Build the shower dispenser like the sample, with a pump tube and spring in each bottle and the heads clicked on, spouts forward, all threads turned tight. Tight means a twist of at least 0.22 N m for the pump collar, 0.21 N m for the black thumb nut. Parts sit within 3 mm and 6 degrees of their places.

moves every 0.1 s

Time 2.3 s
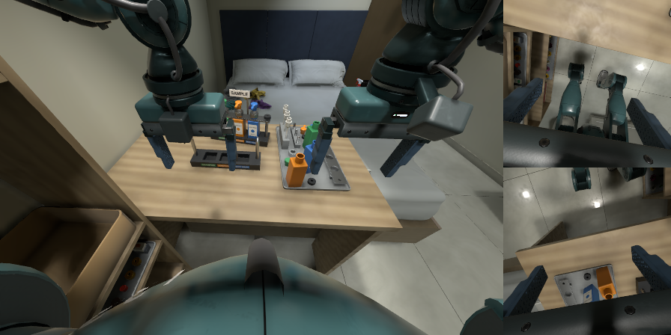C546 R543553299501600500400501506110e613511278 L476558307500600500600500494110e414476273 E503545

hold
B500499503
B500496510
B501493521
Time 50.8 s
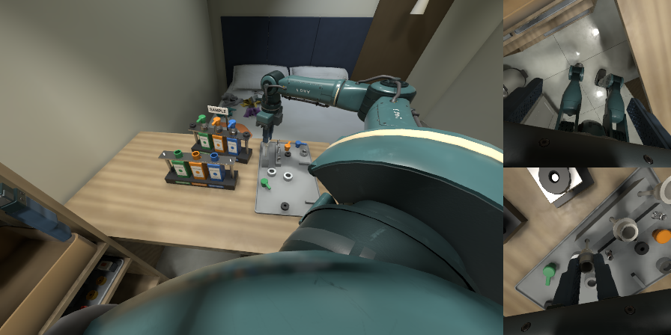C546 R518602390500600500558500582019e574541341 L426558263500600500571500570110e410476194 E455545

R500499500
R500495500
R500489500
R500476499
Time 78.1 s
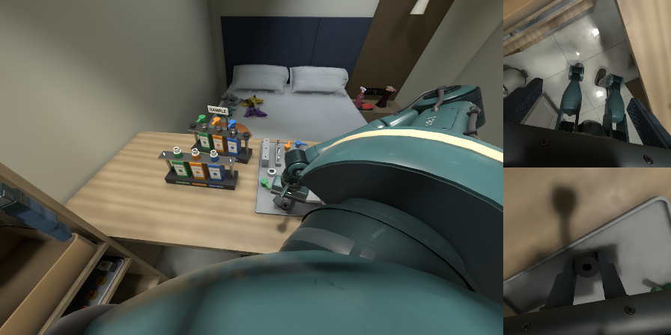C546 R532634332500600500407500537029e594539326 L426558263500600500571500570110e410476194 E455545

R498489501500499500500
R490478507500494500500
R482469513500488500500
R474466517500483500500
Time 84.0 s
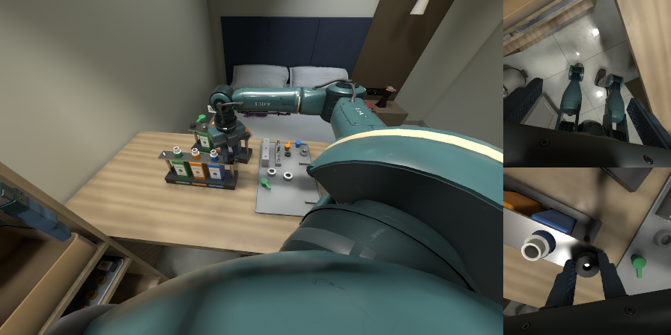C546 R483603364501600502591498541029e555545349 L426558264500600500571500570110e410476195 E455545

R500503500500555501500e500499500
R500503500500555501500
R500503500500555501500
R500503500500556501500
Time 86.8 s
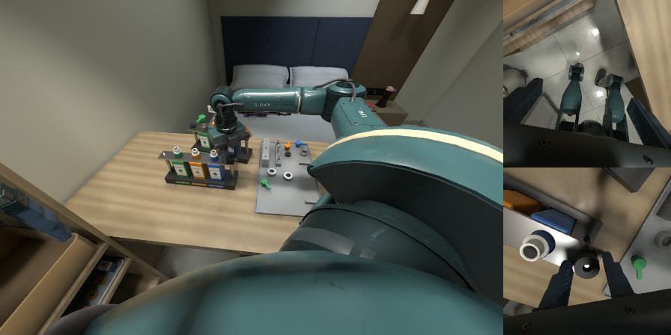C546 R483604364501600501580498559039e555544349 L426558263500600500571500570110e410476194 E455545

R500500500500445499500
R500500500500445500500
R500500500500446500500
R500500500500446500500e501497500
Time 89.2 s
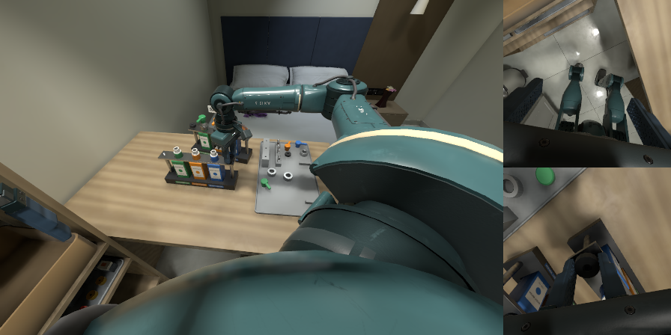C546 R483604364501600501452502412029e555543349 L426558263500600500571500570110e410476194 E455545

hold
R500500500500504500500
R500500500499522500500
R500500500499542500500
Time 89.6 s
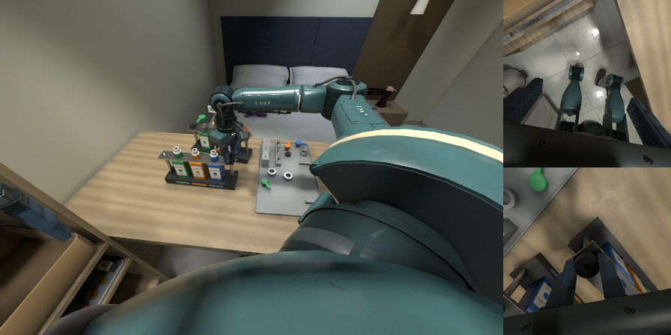C546 R483604364501600501434502425028e555543349 L426558263500600500571500570110e410476194 E455545

R500500500500551501500
R500500500500553501500
R500500500500554501500
R500500500500554501500e501498500
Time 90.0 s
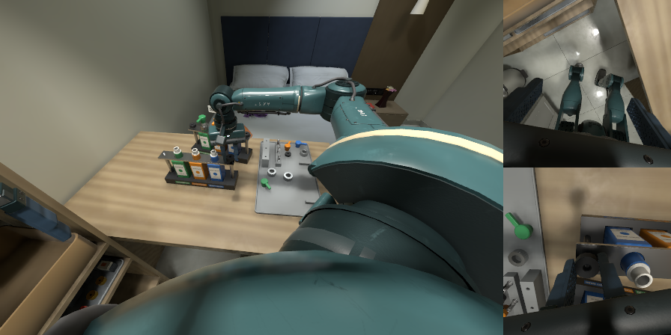C546 R483604364502600501400502493028e554544349 L426558263500600500571500570110e410476194 E455545

R500500500500554501500
R500500500500554502500
R500500500501554502500
R500500500501555501500
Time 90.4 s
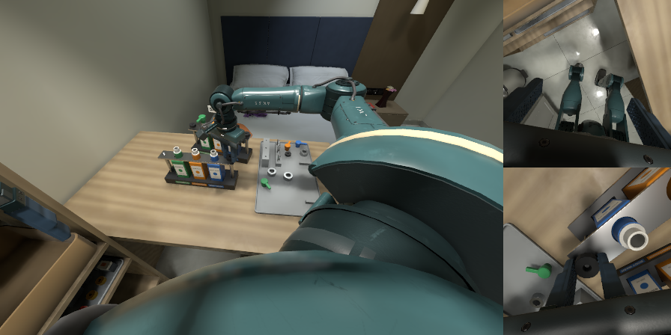C546 R483604364502600501425501566028e554544349 L426557263500600500571500570110e410476194 E455545

R500500500501554501500
R500500501501555501500e500499500
R500500501501554501500
R500500501501554501500
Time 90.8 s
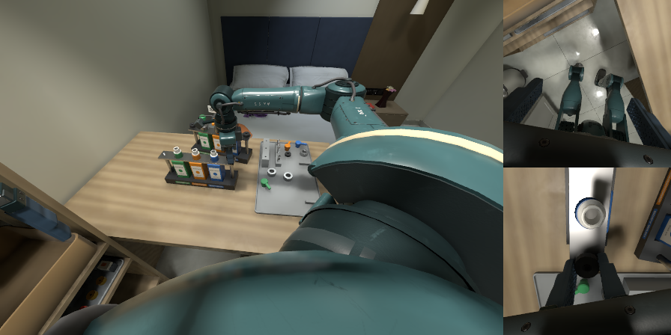C546 R483604364501600500495500600028e554544349 L426558264500600500571500570110e410476194 E455545

R500500501501554501500
R500500501501554501500
R500500500501553500500
R500500500501554500500e501498500
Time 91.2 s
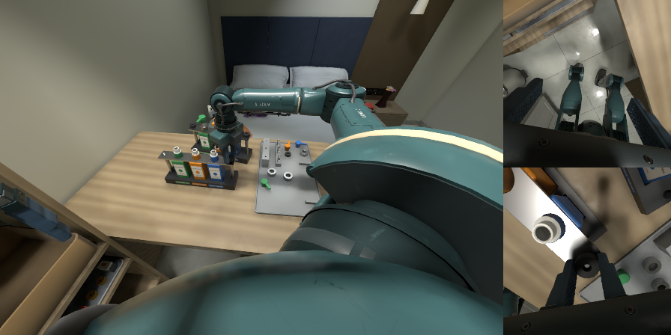C546 R483604364501600501568499573028e555545349 L426558263500600500571500570110e410476194 E455545

R500500500501554500500
R500500500501554500500
R500500500500554500500
R500500500500554501500
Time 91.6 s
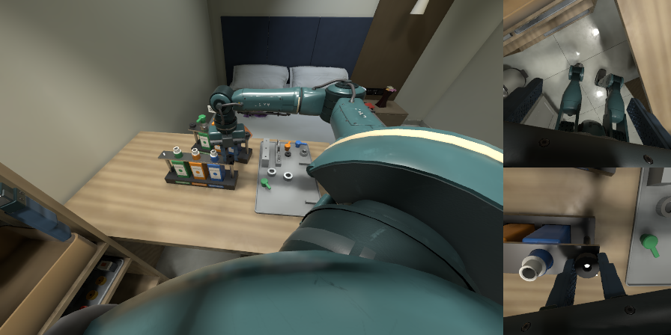C546 R483604364502600501600498503028e554545349 L426558263500600500571500570110e410476194 E455545

R500500500500554501500
R500500500500554501500e501497500
R500500500500554501500
R500500500501555501500
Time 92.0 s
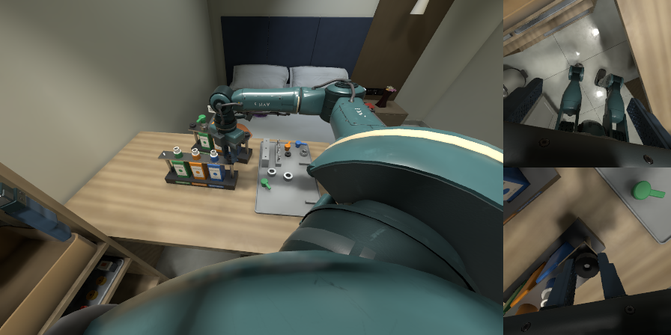C546 R483604364502600501572499431028e554545349 L426558263500600500571500570110e410476194 E455545

R500500500501554501500
R500500500501550501500
R500500500501532501500
hold
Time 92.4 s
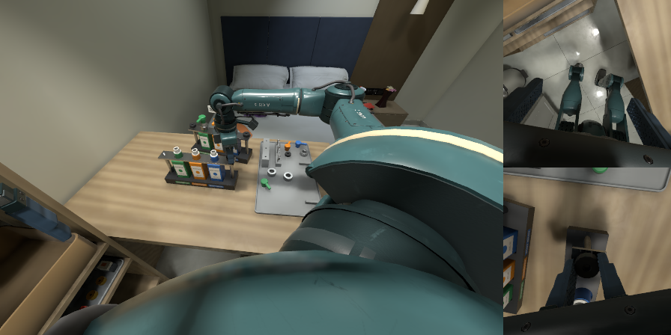C546 R483604364502600501522500403028e554546349 L426558263500600500571500570110e410476194 E455545

hold
hold
R500500500501500500511
hold
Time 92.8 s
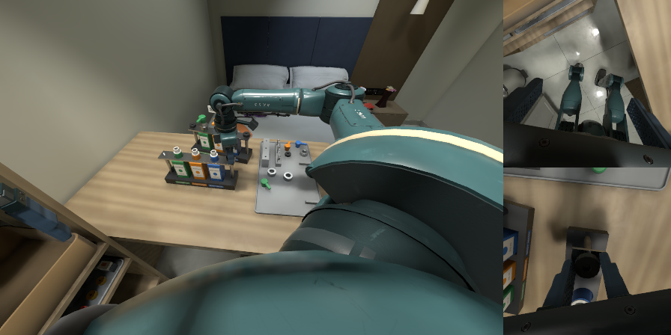C546 R483604364502600501522500403032e554546349 L426558263500600500571500570110e410476194 E455545

hold
hold
R500500501500489500500
R500500500500467500500
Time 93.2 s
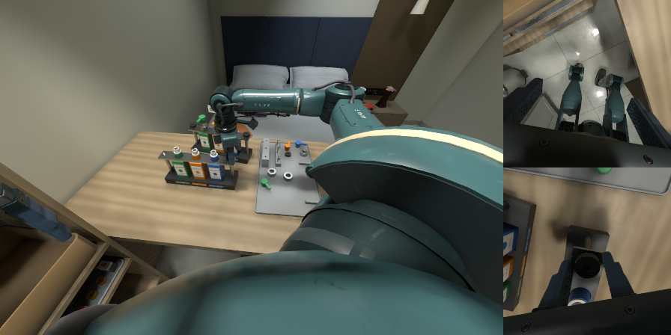C546 R483604364502600501528501404039e554546349 L426558263500600500571500570110e410476194 E455545

R500500500500452500500
R500500500500447499500
R500500500500446499500e501497500
R500500500500446500500
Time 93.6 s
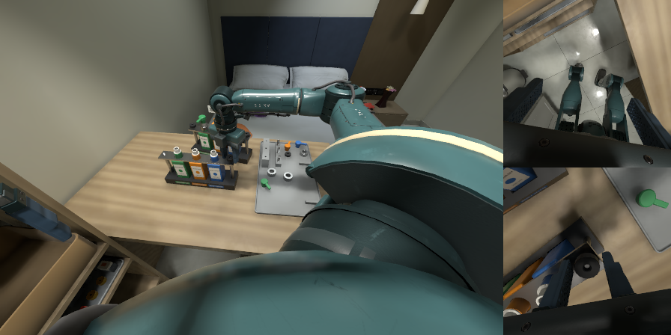C546 R483604364501600502590499457039e554546349 L426558263500600500571500570110e410476194 E455545

R500499500500446500500
R500500500500446499500
R500500500500446499500
R500500500500446499500
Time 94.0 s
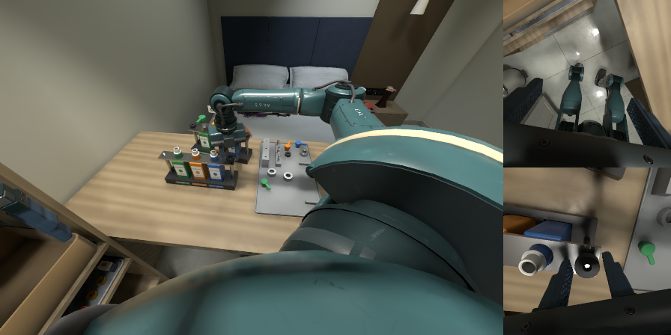C546 R483604364501600501594498534039e554545349 L426558263500600500571500570110e410476195 E455545

R500500500500446500500e502496500
R500500500500446500500
R500500500500446500500
R500500500500445499500
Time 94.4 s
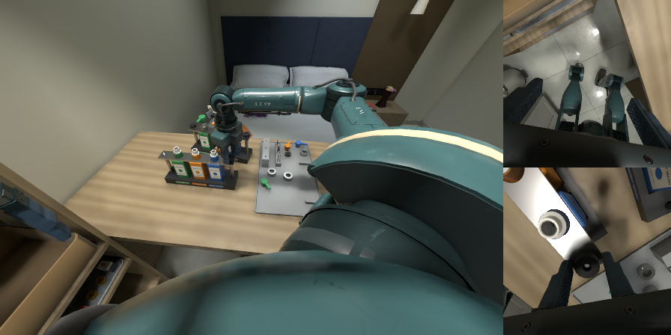C546 R483604364501600501542498591039e555544349 L426558263500600500571500570110e410476194 E455545

R500500500500446499500
R500500500500446500500
R500500500500446500500
R500500500500446500500e501497500
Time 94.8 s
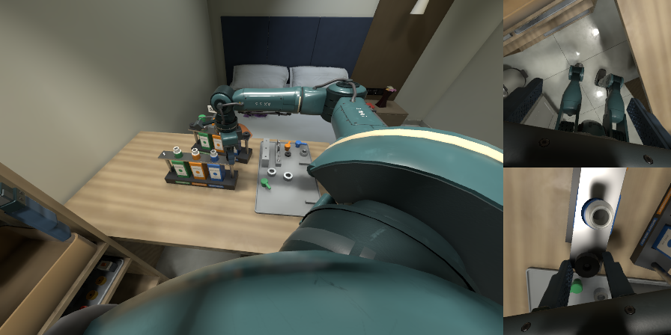C546 R483604364501600501464499593039e555544349 L426558263500600500571500570110e410476194 E455545

R500500500500446499500
R500499501500446499500
R500500500500446500500
R500500500500446500500
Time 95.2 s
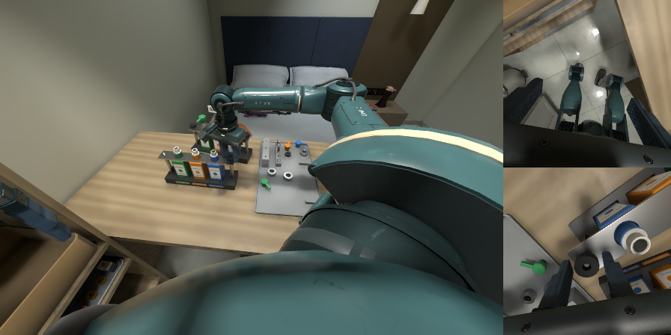C546 R483604364501600501408500540039e555544349 L426558263500600500571500570110e410476194 E455545

R500500500500445499500e501497500
R500500500500446499500
R500500500500446500500
R500500500500447500500
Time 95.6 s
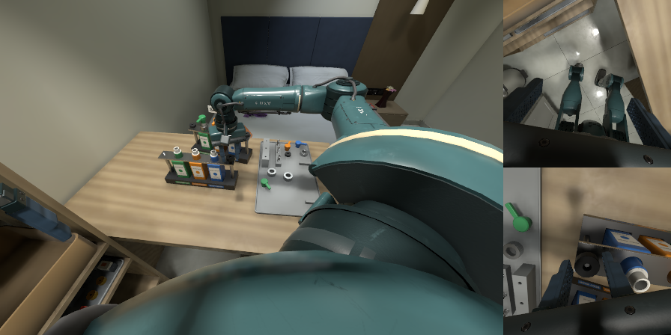C546 R483604364501600501407501462039e555543349 L426558263500600500571500570110e410476194 E455545

R500500500500446499500
R500500500500446499500
R500500500500458500500
R500500500500479500500e501497500
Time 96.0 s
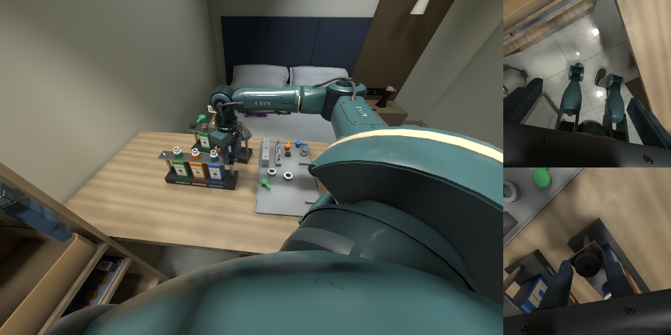C546 R483604364501600501450501413039e555544349 L426558263500600500571500570110e410476194 E455545

hold
hold
hold
R500500500500500500480
hold
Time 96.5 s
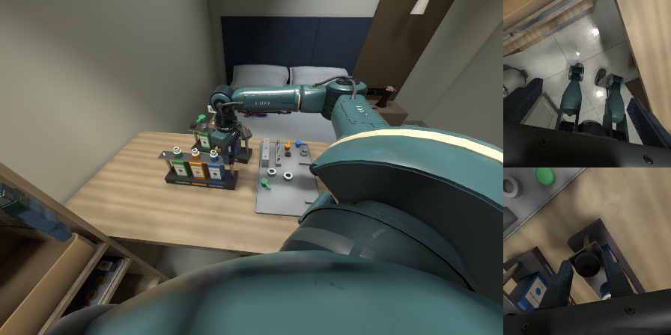C546 R483604364501600501452501412034e554543349 L426558263500600500571500570110e410476194 E455545

hold
hold
hold
hold
R500500500500512500500
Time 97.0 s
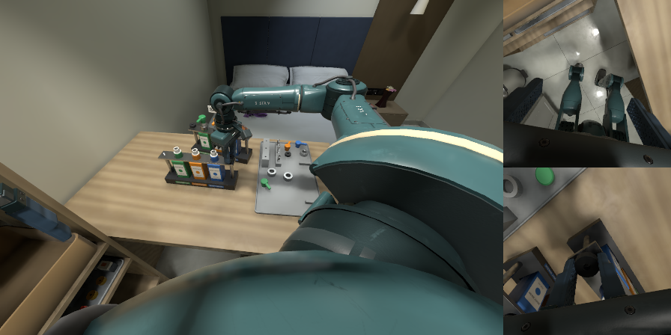C546 R483604364501600501452501412028e554543349 L426558263500600500571500570110e410476194 E455545

R500500500500533500500
R500500500500548500500
R500500500500554500500
R500500500500554500500
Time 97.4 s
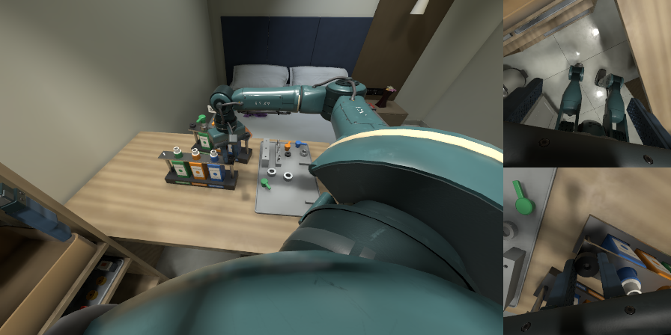C546 R483604364501600501410502456028e554544349 L426558263500600500571500570110e410476194 E455545

R500500499500554500500e501498500
R500500499500555500500
R500500499500554500500
R500500499500554501500
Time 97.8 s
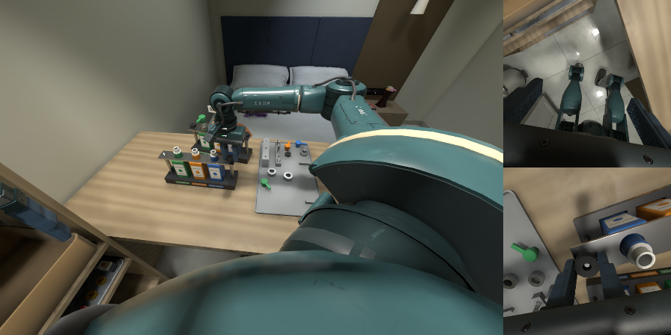C546 R483604364501600501405501532028e554543349 L426558263500600500571500570110e410476194 E455545

R500500499500554500500
R500500499500554500500
R499500500500554501500
R499500500500555501500e501497500
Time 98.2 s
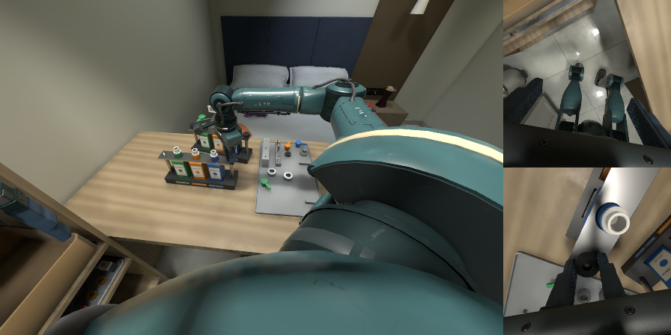C546 R483604364502600500457500590028e554544349 L426558263500600500571500570110e410476194 E455545

R499500500500554501500
R499500500500554500500
R499500500500554500500
R499500500501554501500
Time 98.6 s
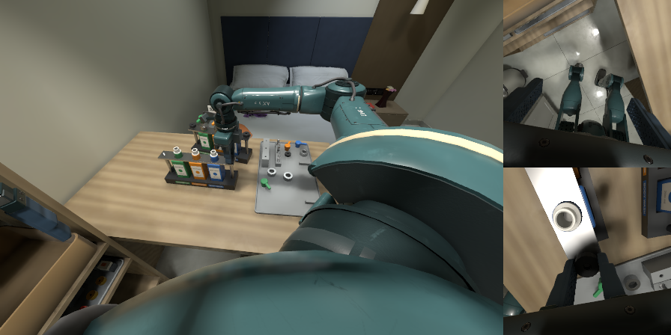C546 R483604364501600500534499594028e554544349 L426558263500600500571500570110e410476194 E455545

R499500500501554501500
R499500500500553500500
R499500500500554500500
R499500500500555500500e501498500
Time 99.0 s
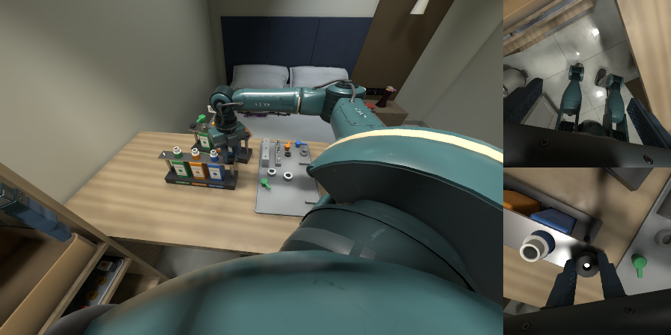C546 R483604364501600501591499541028e554545349 L426558263500600500571500570110e410476194 E455545

R500500500500554501500
R500500500500554501500
R500500500500554501500
R500500500500554501500
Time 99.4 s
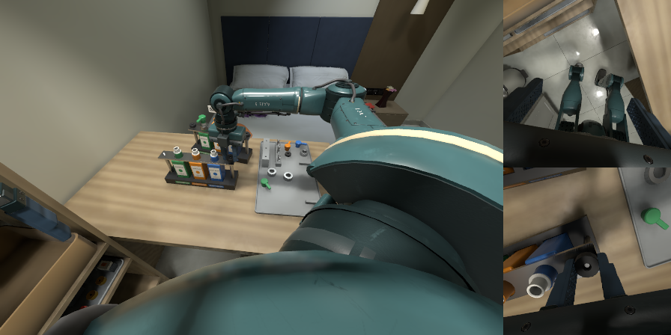C546 R483604364501600501596499474028e555545349 L426558263500600500571500570110e410476194 E455545

R500500500500555500500
R500500500501554500500
R500500500501554500500e501498500
R500500500500542500500
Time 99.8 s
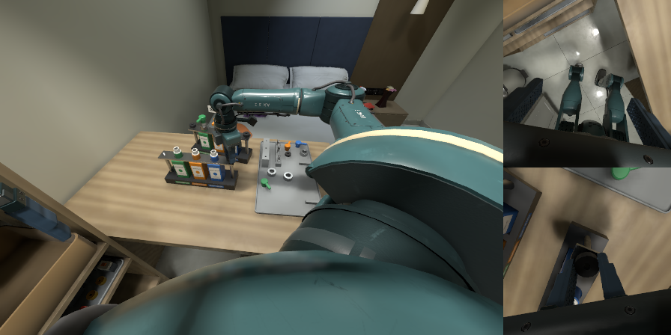C546 R483604364501600501549500413028e554545349 L426558263500600500571500570110e410476194 E455545

R500500500500522500500
hold
hold
R500500500500500500511
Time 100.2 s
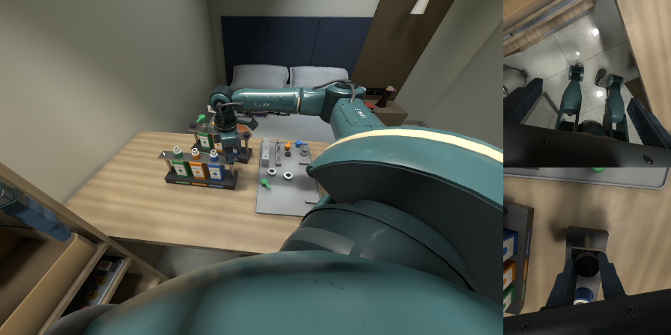C546 R483604364501600501521500402028e554545349 L426558263500600500571500570110e410476194 E455545

hold
hold
hold
R500500500500496500500
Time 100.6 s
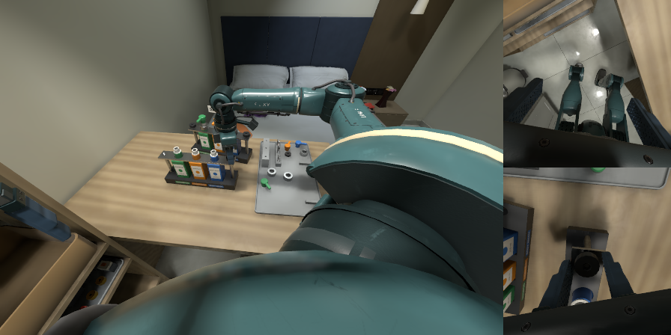C546 R482604364501600501521500402039e554545349 L426558263500600500571500570110e410476194 E455545

R500500500500477500500
R500500500500457500500
R500500500500447500500
R500500500500445500500
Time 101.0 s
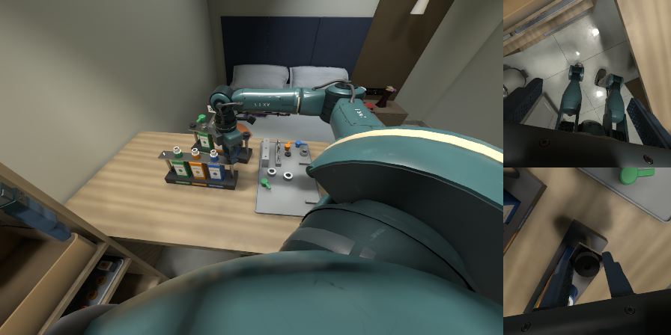C546 R482604364501600501559500419039e554545349 L426558263500600500571500570110e410476194 E455545

R500500500500444500500
R500500500500444500500e501496500
R500500500500445500500
R500500500501445500500
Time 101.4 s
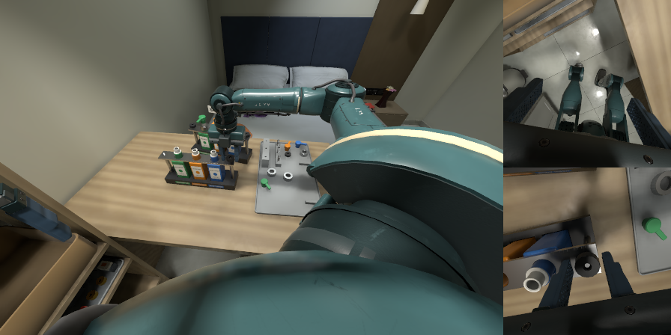C546 R483604364501600500599499488039e554545349 L426558263500600500571500570110e410476195 E455545

R500501500500444500500
R500500500500444500500
R500500500500445500500
R500500500500446500500
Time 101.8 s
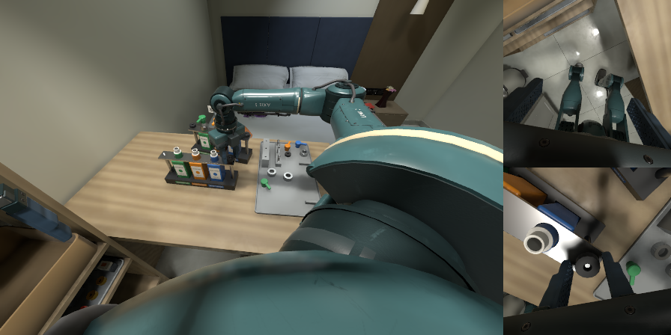C546 R483605364501600501570499571039e555545349 L426558263500600500571500570110e410476195 E455545

R500500500500445500500e501497500
R500500500500445500500
R500500500500444500500
R500500500500444499500
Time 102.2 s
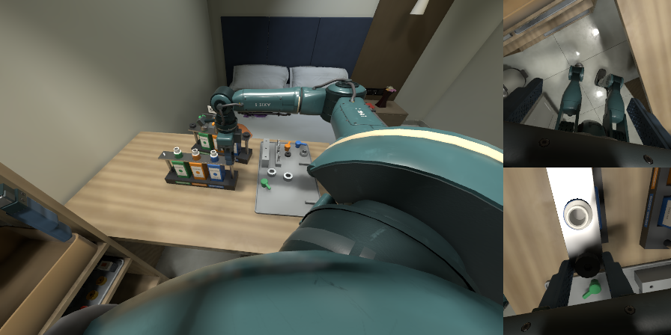C546 R483605364501600500497500600039e555545349 L426558263500600500571500570110e410476195 E455545

R500500500500445499500
R500500500500449500500
R500500500500467500500
R500500500500487500500
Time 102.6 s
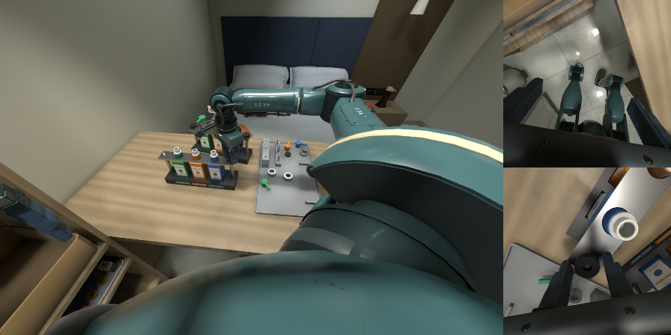C546 R483605364501600501435500576039e554545349 L426558263500600500571500570110e410476195 E455545

hold
hold
R500500500500500500480
hold
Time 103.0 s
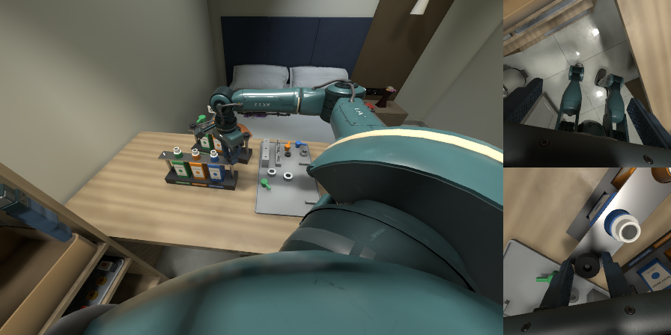C546 R483605364501600501433501574033e554545349 L426558263500600500571500570110e410476195 E455545

hold
hold
R500500500500504500500e501497500
R500500500500521500500e501497500
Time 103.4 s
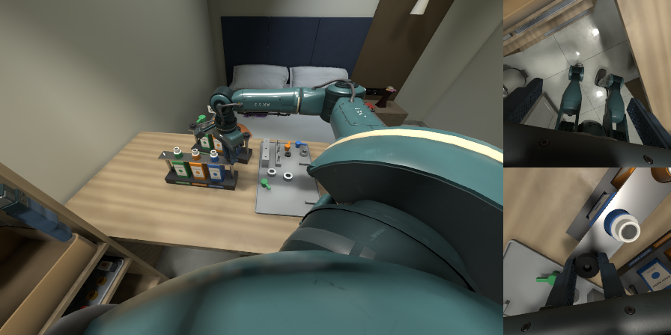C546 R482605364501600501434500576029e554544349 L426558263500600500571500570110e410476195 E455545

R500500501500540500500
R500500501500549500500
R500500501501551500500
R500500501501551500500
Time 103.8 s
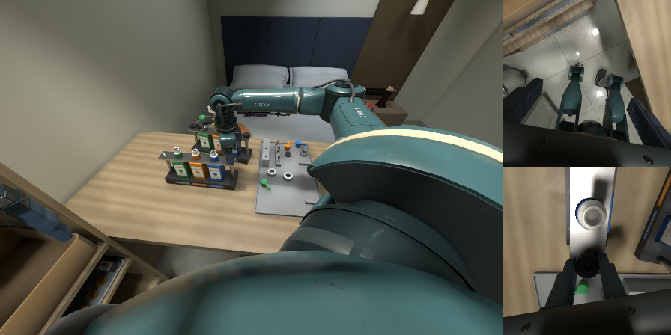C546 R482605364502600500494500600029e554545349 L426558263500600500571500570110e410476195 E455545

R500500501501551500500
R500500501501552500500e501499500
R500500501501552500500
R500500501501552500500
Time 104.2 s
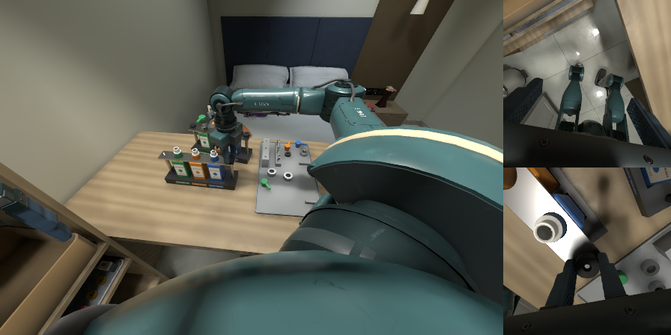C546 R482604364502600500564499577029e554545349 L426558263500600500571500570110e410476195 E455545

R500500501501552500500
R500500501501551500500
R500500501501551500500e501498500
R500500500501552500500
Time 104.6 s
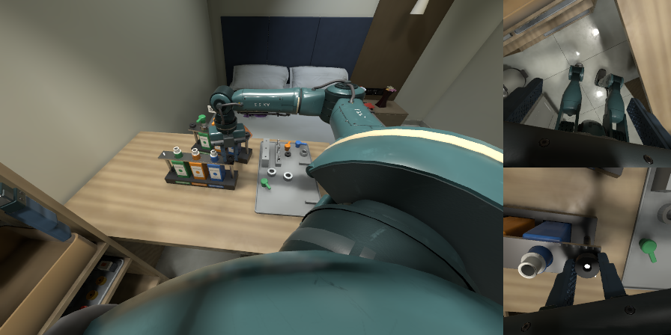C546 R483604364501600500599499512029e554545349 L426558263500600500571500570110e410476194 E455545

R500500500501549500500
R500500500500532500500
hold
hold
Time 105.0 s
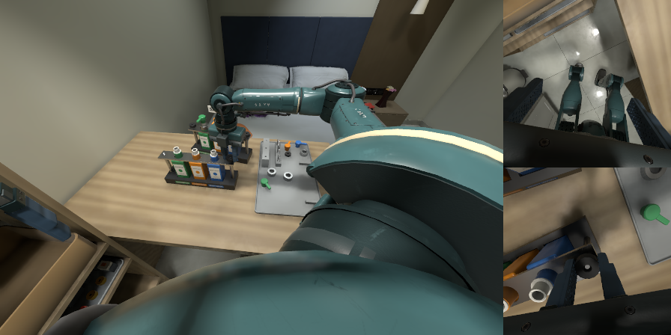C546 R483604365501600501594499467028e554545349 L426558263500600500571500570110e410476194 E455545

hold
R500500500500520500500
R500500500500536500500
R500500500500528500500
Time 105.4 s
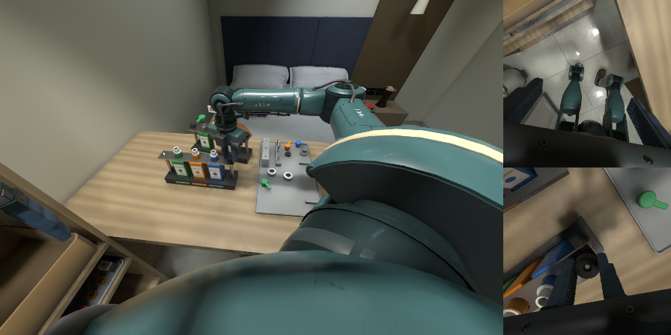C546 R483604364502600501583499444027e554545349 L426558263500600500571500570110e410476194 E455545

R500500500500512500500
hold
hold
R500500500500502500519
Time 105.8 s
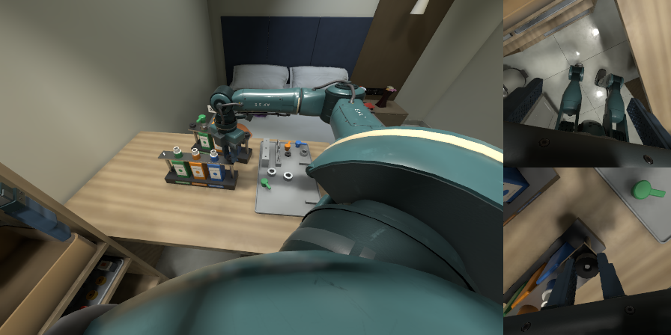C546 R483604364502600501578499437027e554545349 L426558263500600500571500570110e410476194 E455545

hold
R500500500500502500500
hold
hold
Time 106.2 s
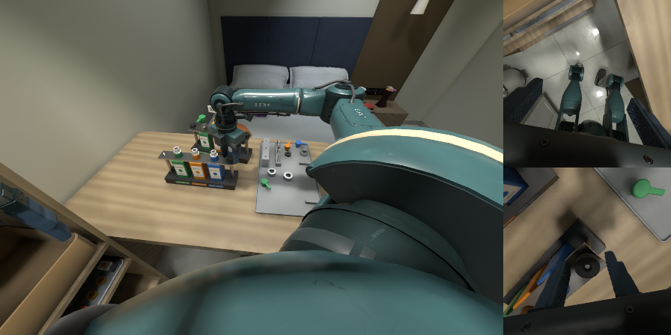C546 R483604364502600501577499436046e554545349 L426558263500600500571500570110e410476194 E455545

R500496500
R502490500500499500500
R512482503500497500500
R525479506500494500500
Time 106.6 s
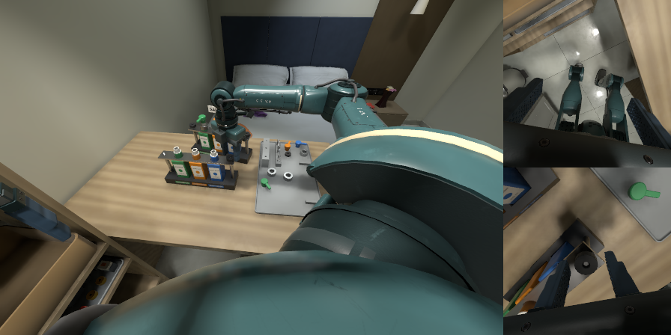C546 R485600365502600501578499437046e556544348 L426558263500600500571500570110e411476194 E455545

R538485510500490500500
R546494512500487500500
R551501513500484500500
R551504513500483500500
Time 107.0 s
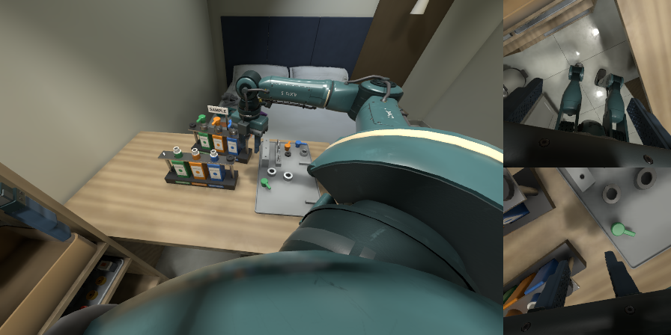C546 R500596369501600501586499449046e572542343 L426558263500600500571500570110e410476194 E455545

R550506513500482500500
R550507513500480500500
R550508512500479500500
R550509512501480500500
